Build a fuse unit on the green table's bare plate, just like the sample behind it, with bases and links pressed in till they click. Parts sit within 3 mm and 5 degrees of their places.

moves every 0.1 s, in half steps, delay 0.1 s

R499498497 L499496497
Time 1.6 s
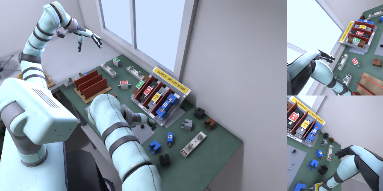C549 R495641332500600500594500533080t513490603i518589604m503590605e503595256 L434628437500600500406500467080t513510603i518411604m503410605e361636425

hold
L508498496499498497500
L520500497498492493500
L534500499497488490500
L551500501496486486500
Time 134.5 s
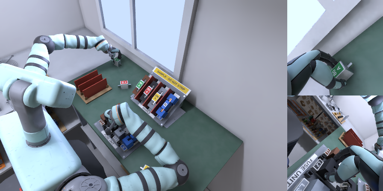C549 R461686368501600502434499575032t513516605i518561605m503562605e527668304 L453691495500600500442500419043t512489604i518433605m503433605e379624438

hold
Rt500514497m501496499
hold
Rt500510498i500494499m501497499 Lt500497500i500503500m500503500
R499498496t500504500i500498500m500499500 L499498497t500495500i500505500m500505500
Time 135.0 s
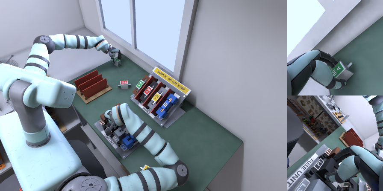C549 R461687368501600502434499575033t513516604i518561605m504562605e527668304 L453691495500600500442500419042t512488604i518433605m503433605e379624438

R501496496t500499500i500501500m499500500 Li500505500m500505500
R501496496t500499500i500501500m499501500 L501498496t500496500i500505500m500505500
R499494496t500498500i500502500m499502500 L501500496t500496500i500505500m500505500
Rt500498500i500502500m500503500 Lt500496500i500505500m500505500
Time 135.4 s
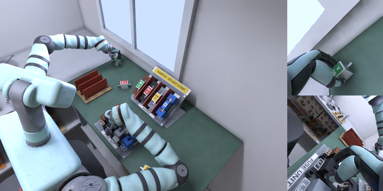C549 R461686367501600502434499575036t513514605i518563605m503563605e527668304 L453692495500600500442500419031t513483604i518440605m503440605e379625438

R499490497t500495500i500505500m500505500 L499498497t500496500i500505500m500505500
R499482497t500496500m500503500 L499498496t500496500i500506500m500505500
R501472498500498500500t500498500 L499498496t500496499i500503499m500501499
R505464498503484497500m501501500 Lt501485496i500509497m500504498
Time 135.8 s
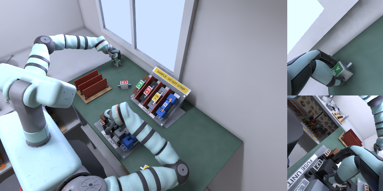C549 R461683367501600502434499575044t513510605i518568605m503567605e527666305 L453692495500600500442500419026t513482605i518444606m503443606e379625438

R508462494506468494500 L499496497t502475492i499514495m501507497
R516466491510456489500 L499492497t503473491i499516494m501508497
R524472487514450486500 L499486497i499517494m501509497
R528478480517448487500 L499478496
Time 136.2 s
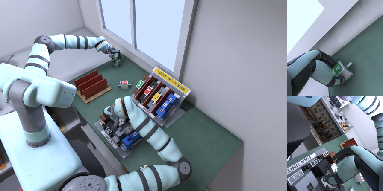C549 R465676366507599511414500551045t513511605i518568605m504568605e530660304 L453691495500600500442500419023t513480604i517444605m504443605e379624438

R531484473519450488500 L500472494500498500500
R533490467520452490500 L498456487498492499500m500509497
R534492463519452494500 L495442479497482501500
R535494461518452496500 L491442465496464501500
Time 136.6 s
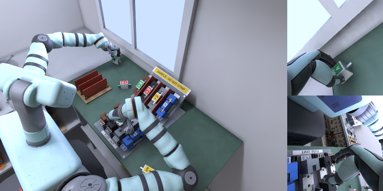C549 R472674361506596528401501516045t513511605i518568605m504568605e533659294 L453683493500600499448499415023t513480604i517444605m504444605e377620437

R536496460518454498500 L490444452492448499500
R537498456518456498500 L488450443489440500500e514456484
R538500452516456497500 L490456437491436501500
R539502450512456496500 L492462433492434499500
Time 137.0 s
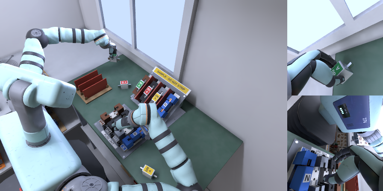C549 R480674352495591541402503482045t513511605i518568605m504568605e534658281 L451673481503600493488493401023t513480604i517444605m504444605e378611433

R540502446508456494500 L490468433492434497500
R542502443503456492500 L490472433492434497500
R543504439498456489500 L490476433492434497500
R542506434488456485500 L491478431493434495500
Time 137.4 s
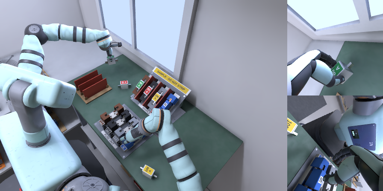C549 R489675340486590542413509451045t513511605i518568605m504568605e535653270 L449668467510599491537488408023t513480604i517444605m504444605e381605430

R541506432481456481500 L493480430493434495500
R541508432474456478500 L494484432493436495500
R539510431468458476500 L494486432494436494500
R532512439468464476500 L496488433491434495500
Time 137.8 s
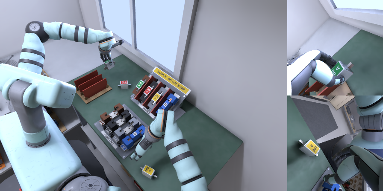C549 R498677324489597521436509424045t513511605i518568605m504568605e534642266 L448664453519598494575482436023t513480604i517444605m504444605e385602428

R525514447469470479500 L498488434491434495500
R519518460474480482500 L498490434491434495500
R513518471481490487500 L499492436491436497500
R506510483 L501496437490436499500
